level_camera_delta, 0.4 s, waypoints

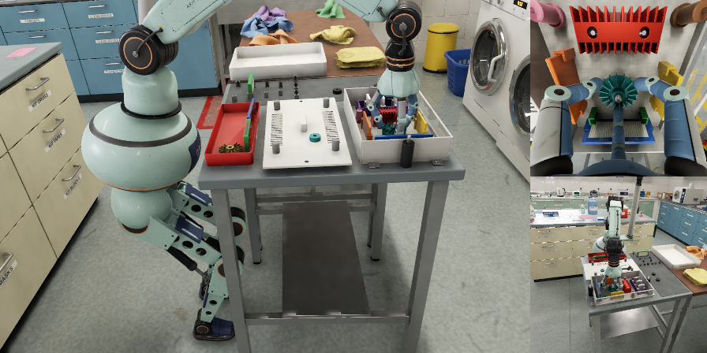R 285 484 948, 1 100 0, 85 -1 -53, 52, tips 0 -34 146, 29 17 146, -30 17 146. Base. Camera 513, -4 54 84, 100 7 0

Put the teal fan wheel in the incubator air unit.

R500500500500500500505t500497500i503502500m497501500 B500500500
